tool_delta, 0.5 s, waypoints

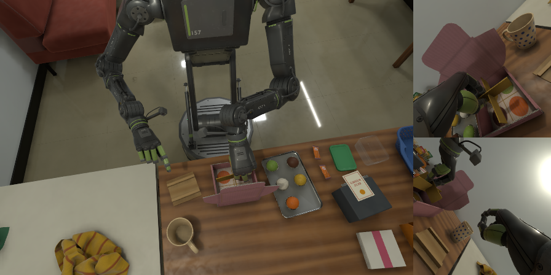R -207 731 266, 16 63 -76, 51 -71 -49, 0, tips 33 79 95, 29 110 121, 5 40 64, -10 37 59, -22 37 55. L 62 780 252, 10 99 -7, -15 9 98, 0, tips 12 -41 123, 21 -53 125, 2 -52 124, -10 -43 56, -22 -42 51. Base. Camera 876, -6 89 45, 100 6 0

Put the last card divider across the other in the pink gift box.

R500500500t500499499i500500500m500500500r500500499l500500501 L501495550498511507500t500476488i498514494m503513492r500500500l500500500 B500500500
